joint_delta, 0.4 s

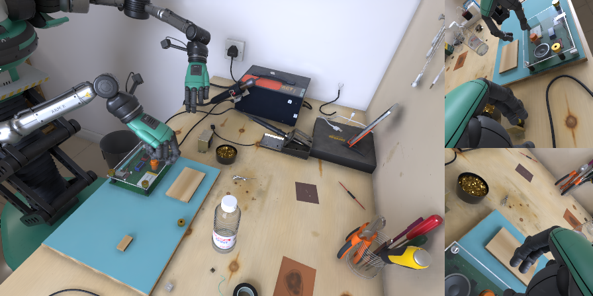R joints 56 9 -48 84 19 -80 35, 601 17 87, 0 -1 -100, 98 21 -1, 28, tips 15 26 124, 24 69 125, 6 68 125, -10 40 66, -21 38 59. L joints 81 62 -78 86 109 -59 -49, 556 261 105, 0 0 -100, -43 90 0, 28, tips 15 -25 125, 24 -68 125, 6 -69 126, -10 -40 66, -21 -39 60. Torso joints 218. Base. Camera 926 -399 558, -27 72 -64, 91 41 7

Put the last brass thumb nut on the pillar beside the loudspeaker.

R566510541335533583446501t500500500i500500500m500500500r500500500l500500499 L500500500500500500500501t500500500i500500501r500500500l500500500
